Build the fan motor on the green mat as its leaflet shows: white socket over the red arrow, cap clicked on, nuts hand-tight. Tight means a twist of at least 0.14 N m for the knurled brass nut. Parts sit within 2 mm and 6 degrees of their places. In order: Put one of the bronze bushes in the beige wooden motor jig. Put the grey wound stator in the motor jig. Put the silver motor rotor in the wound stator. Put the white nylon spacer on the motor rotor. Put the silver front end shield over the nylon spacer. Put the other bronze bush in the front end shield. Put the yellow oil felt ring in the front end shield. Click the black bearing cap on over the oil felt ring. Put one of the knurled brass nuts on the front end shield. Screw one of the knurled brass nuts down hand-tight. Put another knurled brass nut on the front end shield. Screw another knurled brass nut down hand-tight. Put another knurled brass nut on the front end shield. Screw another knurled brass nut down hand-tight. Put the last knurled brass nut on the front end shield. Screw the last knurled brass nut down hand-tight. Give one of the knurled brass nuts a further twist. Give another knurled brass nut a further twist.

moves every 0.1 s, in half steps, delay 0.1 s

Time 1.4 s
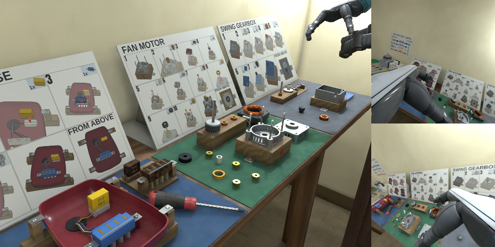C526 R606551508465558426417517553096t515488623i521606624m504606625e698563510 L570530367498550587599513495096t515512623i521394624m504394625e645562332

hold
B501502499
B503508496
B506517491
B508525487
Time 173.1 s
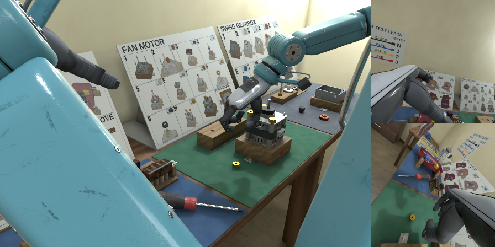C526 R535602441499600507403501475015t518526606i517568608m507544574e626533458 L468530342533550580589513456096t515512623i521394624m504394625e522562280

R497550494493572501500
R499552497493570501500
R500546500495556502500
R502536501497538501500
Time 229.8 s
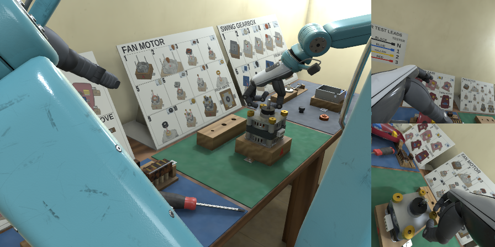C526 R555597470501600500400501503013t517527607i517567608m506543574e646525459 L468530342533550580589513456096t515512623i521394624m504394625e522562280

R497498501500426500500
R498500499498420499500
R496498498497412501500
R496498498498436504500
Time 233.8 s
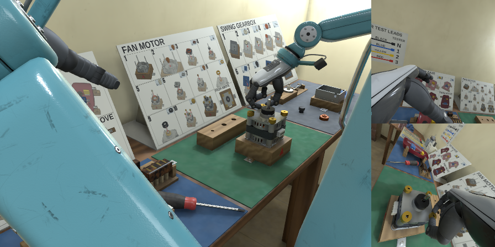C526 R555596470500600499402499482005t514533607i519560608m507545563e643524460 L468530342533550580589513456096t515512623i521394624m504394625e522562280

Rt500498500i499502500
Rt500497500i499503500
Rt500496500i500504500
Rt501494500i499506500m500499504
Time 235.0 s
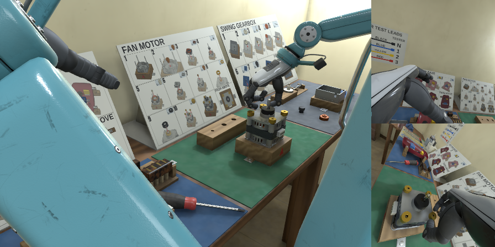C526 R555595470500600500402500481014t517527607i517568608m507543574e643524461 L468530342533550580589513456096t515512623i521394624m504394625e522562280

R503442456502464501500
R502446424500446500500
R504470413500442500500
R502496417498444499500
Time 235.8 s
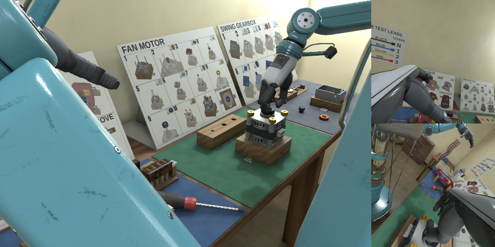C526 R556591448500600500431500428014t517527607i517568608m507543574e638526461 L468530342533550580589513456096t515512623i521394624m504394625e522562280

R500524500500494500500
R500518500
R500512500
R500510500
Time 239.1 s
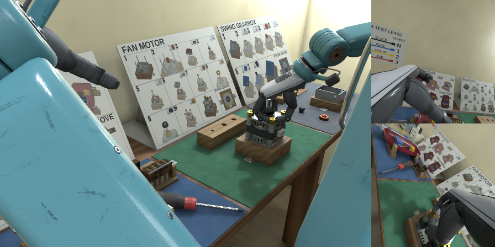C526 R556596448500600500402500519004t516533606i518559609m507544563e650531455 L468530342533550580589513456096t515512623i521394624m504394625e522562280

R502502501500504500500
hold
hold
Rt502509496i502490495
Rt501500500i500499500
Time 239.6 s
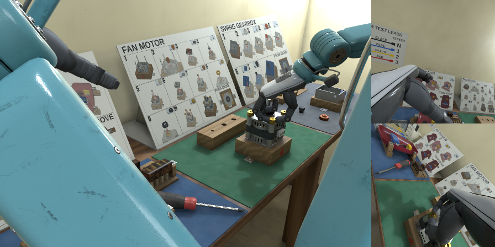C526 R556596448500600500402500520004t516533606i519559609m507544563e650531455 L468530342533550580589513456096t515512623i521394624m504394625e522562280

Rt500499500i500501500
Rt499498500i499502500
Rt500497500i500502500
Rt500497500i500502499
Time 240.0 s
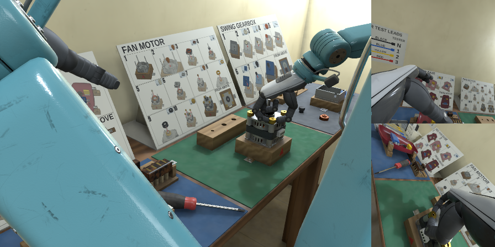C526 R556596448500600500402500520007t516531607i518562609m507544563e650531455 L468530342533550580589513456096t515512623i521394624m504394625e522562280

Rt500495500i499507499m500499504
Rt500497500i499506499m500500506
Rt501498500i499503500m500500506
Rt501500500m499500506
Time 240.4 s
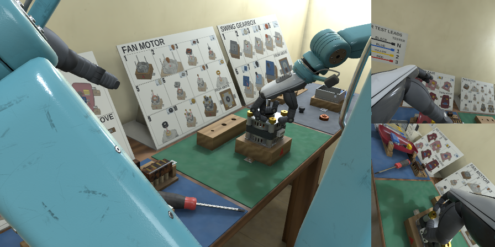C526 R556597448500600500402500520014t516527607i517568608m507544568e650531455 L468530342533550580589513456096t515512623i521394624m504394625e522562280

Rm499500505
Rm500500504
Rm500500502
hold
hold
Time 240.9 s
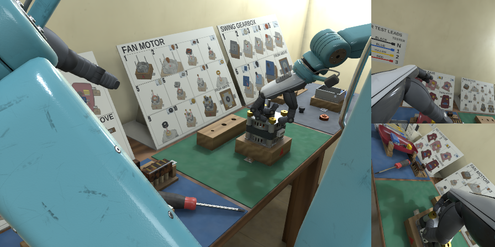C526 R556597448500600500402500520014t517527607i517567608m506544574e650531455 L468530342533550580589513456096t515512623i521394624m504394625e522562280

R500500500500468500500
R498500499500434500500
R498498504500422500500e472454530
R498500504500424500500
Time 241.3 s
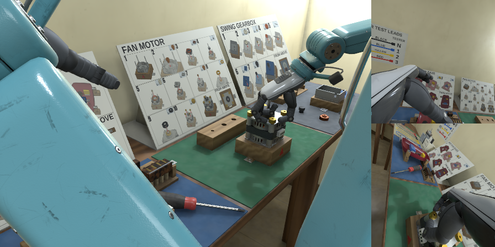C526 R556597448501600500403501476014t517527607i517567608m506544574e647525459 L468530342533550580589513456096t515512623i521394624m504394625e522562280

R499498502500424500500
R498498499500416500500
R496498498499416502500
R496498498497446501500
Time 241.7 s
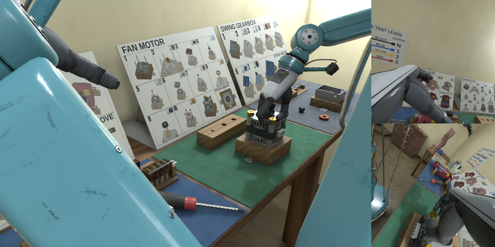C526 R556597448500600500431500427014t517527607i517567608m506544574e638525461 L468530342533550580589513456096t515512623i521394624m504394625e522562280

R499498497
R500498500500498500500
hold
hold
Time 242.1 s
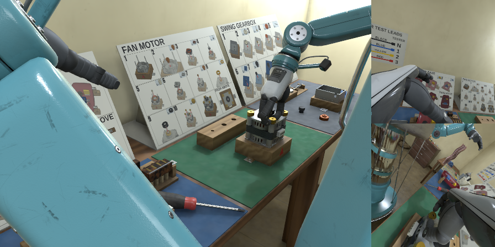C526 R556596448500600500434500425014t517527607i517567608m506544574e636525461 L468530342533550580589513456096t515512623i521394624m504394625e522562280

Rt500503500i500496500
R500502500t501505500i501494500
hold
Rt500503500i501494500
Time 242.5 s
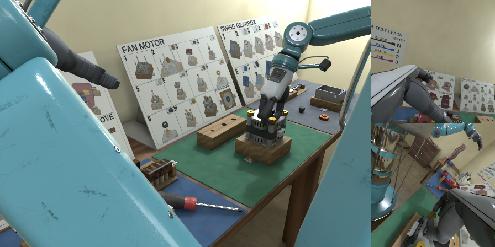C526 R556596448500600500434500425007t518531607i518562608m506544574e636525461 L468530342533550580589513456096t515512623i521394624m504394625e522562280

Ri501494500
Rt500497500i500499499
Rt500505496i501493495m500500499
Rt501513493i502487491m500500497
Rt502517491i504483489
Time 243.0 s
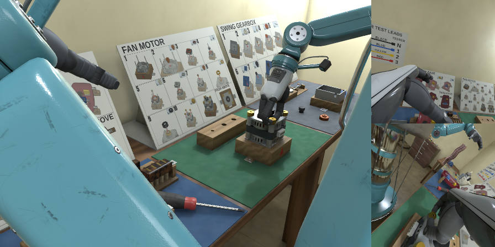C526 R556597448500600500434500425005t518532605i518560607m506544573e636525461 L468530342533550580589513456096t515512623i521394624m504394625e522562280

Rm500500497
R502500501500506500500t502517491i504481489m500500497
R501500503500530500500m500500497
R501500503500554500500m500500497
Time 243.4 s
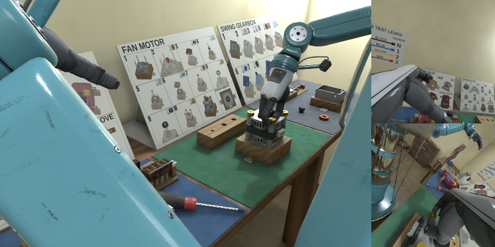C526 R556596448500600500427500431004t517533606i518560608m506544569e638525461 L468530342533550580589513456096t515512623i521394624m504394625e522562280

R501502503501564498500i504481488m500500497
R503502504500566500500
R503502504500566500500m500500497
R504502502500568500500
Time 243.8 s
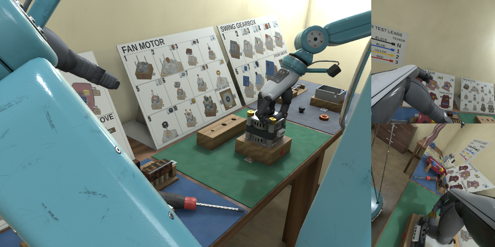C526 R556596448501600500404501472004t516533606i518560608m506544565e645523460 L468530342533550580589513456096t515512623i521394624m504394625e522562280

R502502501500568500500
R502502501500562500500m500501498
R501500503499538502500
hold
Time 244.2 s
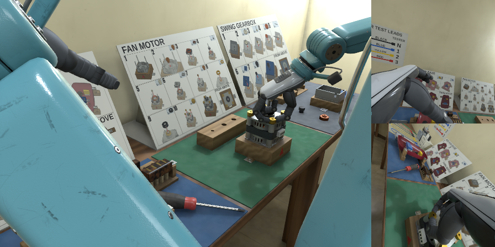C526 R556596448500600500401500512004t514533606i518560608m506545563e649528457 L468530342533550580589513456096t515512623i521394624m504394625e522562280

hold
R501500503501502498500
R501500503501510498500t507517490
R501500503500514500500
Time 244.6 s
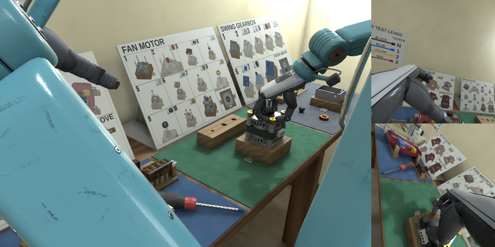C526 R556596448500600500401500514004t514533606i518560608m506545562e649528457 L468530342533550580589513456096t515512623i521394624m504394625e522562280

R501500503500512500500
hold
hold
Rt505513494i503486492
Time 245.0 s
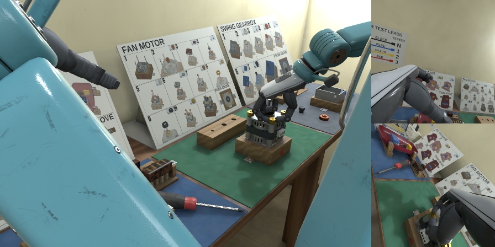C526 R556596448500600500402500520004t515533606i518559608m506545562e649529457 L468530342533550580589513456096t515512623i521394624m504394625e522562280

R501500503500500500500t502505498i501495498
Rt500499500i500501500
hold
Rt500497501i500502500
R500502500t500497501i500502500
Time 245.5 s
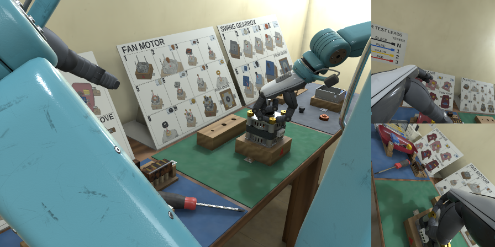C526 R556596449500600500402500520007t515531607i518561609m506545562e649529457 L468530342533550580589513456096t515512623i521394624m504394625e522562280

Rt499494501i499507500m500500502
Rt501496500i499506499m500499506
Rt501498499i499504499m500498507
Rt502500499m500499507
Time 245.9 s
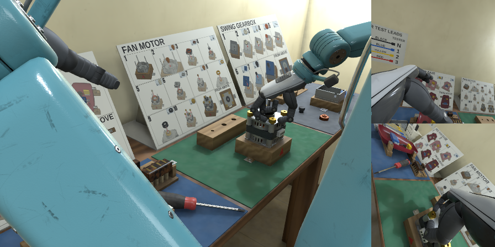C526 R556597449500600500402500520014t515526607i517567608m506543568e649529456 L468530342533550580589513456096t515512623i521394624m504394625e522562280

Rm500500506
hold
hold
R499500497500466500500m500500501
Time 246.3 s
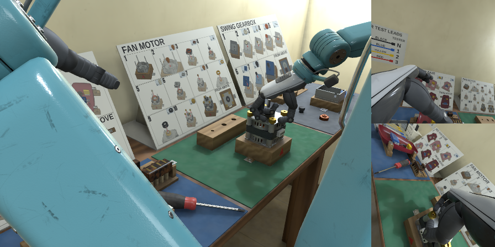C526 R556597448500600500401500517014t517527607i517567608m506543573e649529456 L468530342533550580589513456096t515512623i521394624m504394625e522562280

R499500497500432500500e479456527
R498500504500422500500
R498498504500426500500
R497498501500426500500
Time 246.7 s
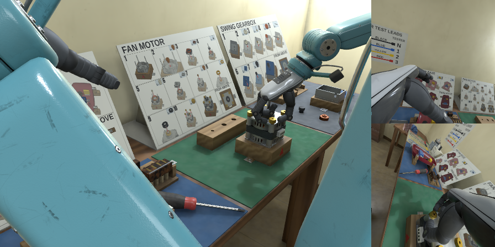C526 R556597448501600501407501463014t517527607i517567608m506543574e644521461 L468530342533550580589513456096t515512623i521394624m504394625e522562280

R498498499500422500500
R496498498499432502500
R496498498497462501500
hold
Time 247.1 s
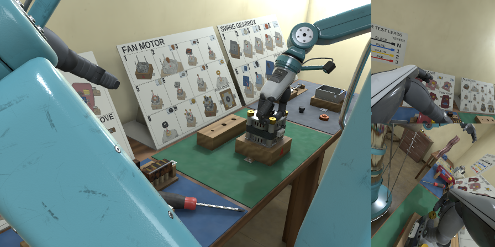C526 R556596448500600500428500431014t517527607i517567608m506543574e637522462 L468530342533550580589513456096t515512623i521394624m504394625e522562280

hold
hold
Rt501505500i501495500
R502500501
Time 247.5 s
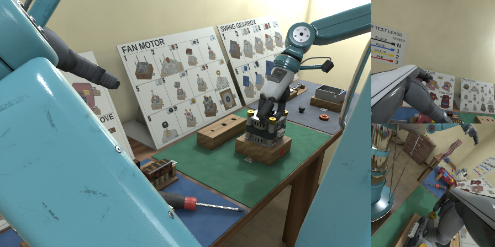C526 R556596448500600500428500431012t517527607i517567608m506543574e637523462 L468530342533550580589513456096t515512623i521394624m504394625e522562280

Ri501495500
Ri500495500
Rt500501500i500495500
Rt500502500i499500500
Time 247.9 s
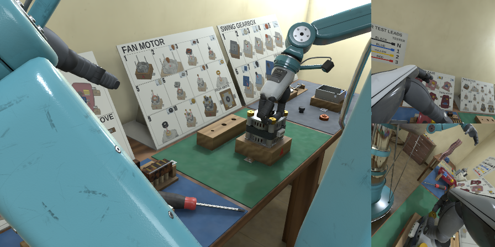C526 R556596448500600500428500431005t518532607i518561608m506543574e637522462 L468530342533550580589513456096t515512623i521394624m504394625e522562280

Rt500500499i500497499
Rt501507496i502491495m500500498
Rt501514492i503484491m500500497
Rt502517491i504483489m500500497
Rt502517491i503481489m500500497
Rt501518490m500500497
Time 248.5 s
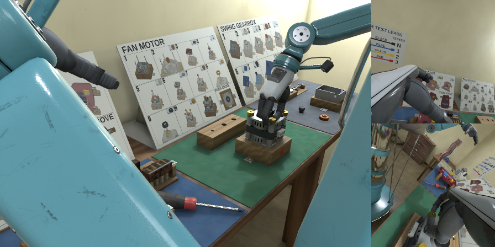C526 R556596448500600500427500431004t518533606i519560608m506543571e637522462 L468530342533550580589513456096t515512623i521394624m504394625e522562280

R500500500502510501500m500500497
R501502503500530500500t503518490i504481488m500500497
R501502503500546500500
R503502504500552500500m500500497
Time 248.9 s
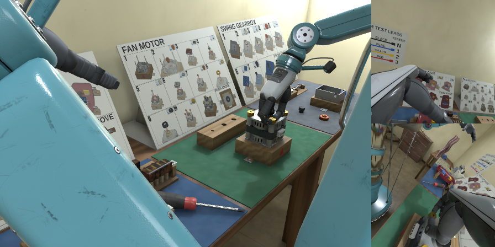C526 R556596448500600500419500442003t516533606i518560608m506543567e640521462 L468530342533550580589513456096t515512623i521394624m504394625e522562280

R500502504500544500500
R500502504
R500502504500508500500m500501498
hold
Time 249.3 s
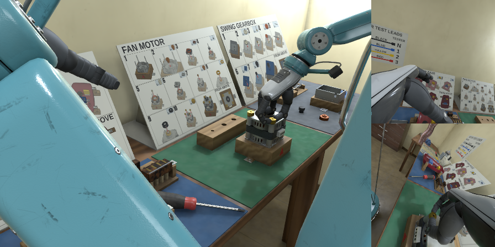C526 R556596448500600500407500463003t514533606i519560608m506544564e643521462 L468530342533550580589513456096t515512623i521394624m504394625e522562280

hold
R500500500500500500500
hold
Rt507518489m500501500
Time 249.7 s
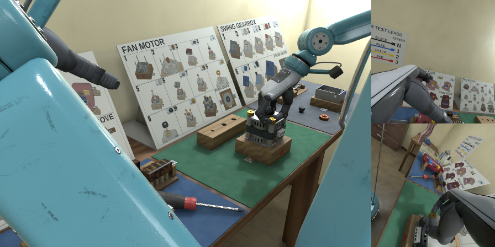C526 R556596448500600500407500462004t514533606i519560609m506544563e643521462 L468530342533550580589513456096t515512623i521394624m504394625e522562280

hold
Rt505512494i502487493
Rt501503499i500497499m500499500
Rt499499500i499501500m500499500
Rt499498500i499502500
Rt500497501i500502500
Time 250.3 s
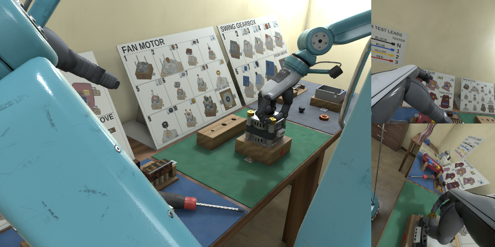C526 R556596448500600500407500463006t514532607i519561609m506544563e644521462 L468530342533550580589513456096t515512623i521394624m504394625e522562280

Rt500497501i500503500
Rt501494501i499507500m500499503
Rt502496499i499506499m500500506
Rt503498499i499503499m500500506
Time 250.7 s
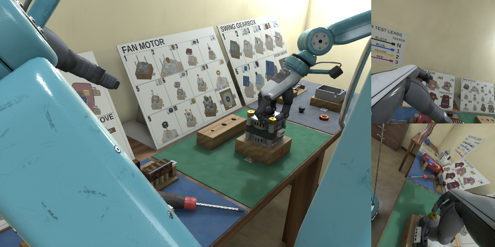C526 R556596448500600500407500463014t515526607i518567609m506543566e643521462 L468530342533550580589513456096t515512623i521394624m504394625e522562280

Rm500500506
Ri499500500m500500505
Rm500500504
hold
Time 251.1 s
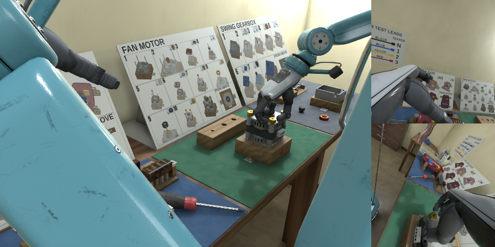C526 R556596448500600500407500463014t517526607i518567608m506544572e643521462 L468530342533550580589513456096t515512623i521394624m504394625e522562280

hold
R501502503500474500500m500500501
R500502504501448498500
R496500503500438500500
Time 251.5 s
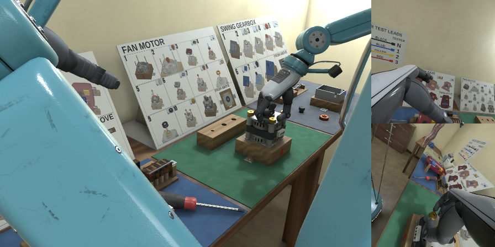C526 R556596448500600500415501447014t517526607i517567608m506544574e641521462 L468530342533550580589513456096t515512623i521394624m504394625e522562280

R498500499500440500500
R499500497499462502500
R500500500500486500500
hold
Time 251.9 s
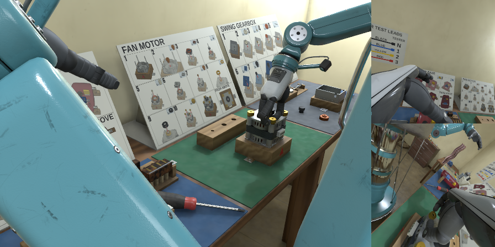C526 R556596448500600500434500425014t517526607i517567608m506544574e635523462 L468530342533550580589513456096t515512623i521394624m504394625e522562280

R500500500
Rt500503500i500497500
Rt501505500i501495500
Ri501495500
Ri501495500
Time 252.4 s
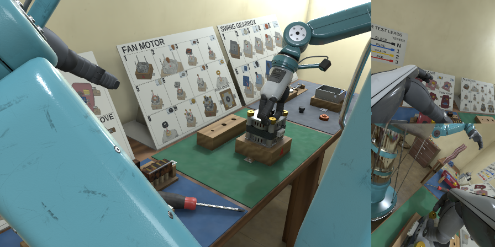C526 R556596448500600500434500425009t517530607i518564608m506544574e635523462 L468530342533550580589513456096t515512623i521394624m504394625e522562280

Rt500502500i500495500
Rt500501500i500495500
Rt500504497i501494496m500500499
Rt501511493i503488492m500500497
Rt502517490i504484488
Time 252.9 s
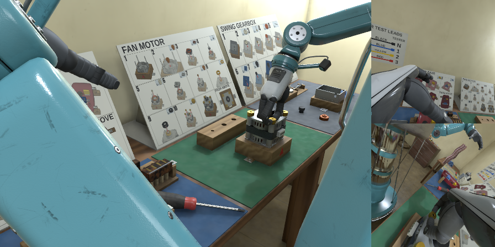C526 R556597448500600500434500425005t518532606i519560608m506544572e635523462 L468530342533550580589513456096t515512623i521394624m504394625e522562280

Ri503484490m500500497
R502500501500504500500t501518491i503481489m500500497
R502500501500522500500m500500497
R502500501500540500500t502518490m500500497
R501502503500550500500m500500497
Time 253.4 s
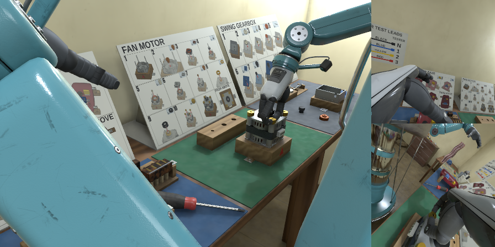C526 R556596448500600500423500436004t516533606i519559608m506544568e638522462 L468530342533550580589513456096t515512623i521394624m504394625e522562280

R501502503500548500500
R501500503500530500500t505518490m500500497
R501500503500512500500
hold
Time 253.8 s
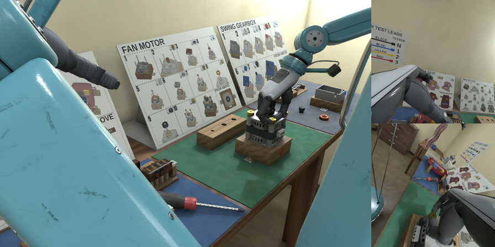C526 R556596448500600500411500455004t514533606i519559608m506544565e642521462 L468530342533550580589513456096t515512623i521394624m504394625e522562280

Rm500501498
R500500504500502500500
R500502504500514500500
R500502504502524501500
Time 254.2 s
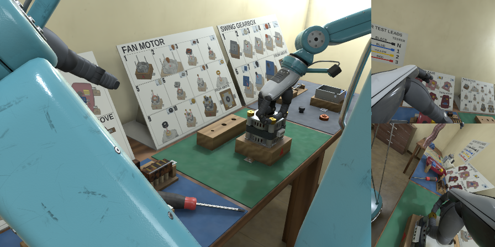C526 R556596448500600499409500458004t514533606i519559608m506545563e643521462 L468530342533550580589513456096t515512623i521394624m504394625e522562280

R500500504502520501500
hold
Rt508518489
hold
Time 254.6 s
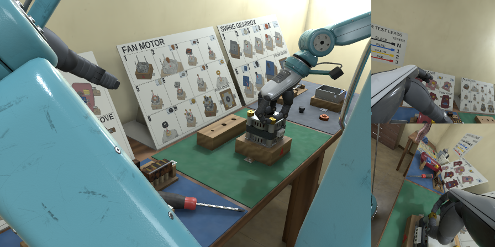C526 R556596448500600500406500466004t514533607i519559608m506545563e644521462 L468530342533550580589513456096t515512623i521394624m504394625e522562280

R500500500500500500500
hold
hold
hold
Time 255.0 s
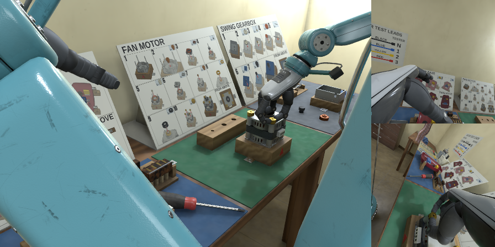C526 R556596448499600500406499466004t514533607i520559608m506545563e644521462 L468530342533550580589513456096t515512623i521394624m504394625e522562280

Rt507516492i502484490
Rt503507497i500493496
Rt500499500i499500500
Ri500501500
Rt500498500i501502500
Rt500497501i500503500
Rt500495500i500505500m500500501
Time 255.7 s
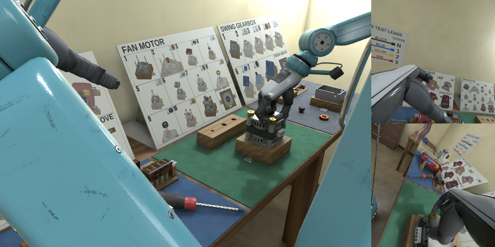C526 R556596448499600500406499466007t514531607i519561609m506545563e644521462 L468530342533550580589513456096t515512623i521394624m504394625e522562280

Rt502494499i499506499m500499505
Rt503497499m500500506
Rt503500500i499502500m500500506
Rt502501500i499501500m500500506
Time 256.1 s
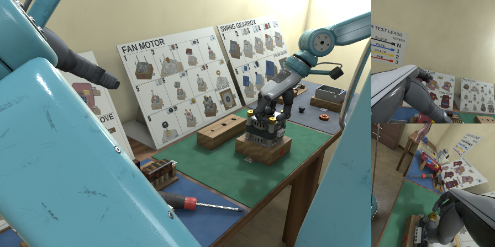C526 R556596448500600500406500466015t516526606i518567608m506544568e644521462 L468530342533550580589513456096t515512623i521394624m504394625e522562280

Ri499500500m500499505
hold
Rm500500502
hold
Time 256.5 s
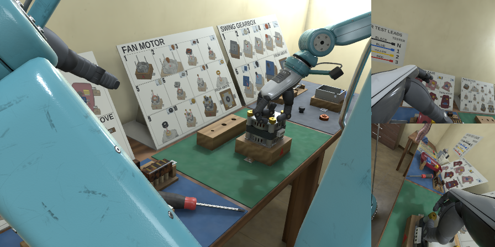C526 R556596448500600500406500466014t517527606i517567608m506543574e644521462 L468530342533550580589513456096t515512623i521394624m504394625e522562280

Rt500498500i500502500
R503480506495516497500t499493500i499507500
R508456515487532495500t498489502i498512501
R517442532481546497500t499490502
R528442545477554497500
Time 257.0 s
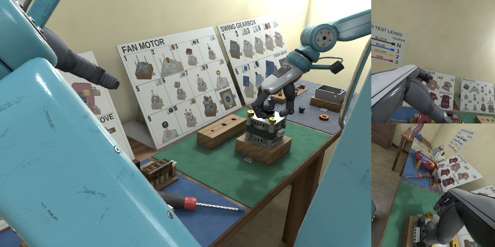C526 R557590450501600494402500481027t516518607i516576609m506544574e649517462 L468530342533550580589513456096t515512623i521394624m504394625e522562280

R536448556475558500500
R541456563476558503500
R546466566475558505500
R550472568476558507500
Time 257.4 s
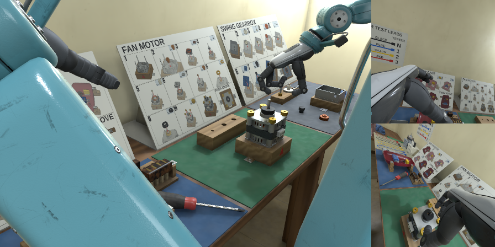C526 R565580461494597477403500524032t516514608i516579609m506544574e661510459 L468530342533550580589513456096t515512623i521394624m504394625e522562280

R551476571478558511500
R551476571479558514500
R550478568481558515500
R549478565483556516500
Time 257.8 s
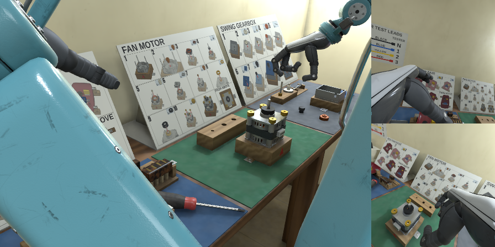C526 R576573478471590467425500566032t516514608i516579609m506544574e671503455 L468530342533550580589513456096t515512623i521394624m504394625e522562280

R547482557484550517500
R540484549488544514500
R529488539493532510500
R520490527496518507500
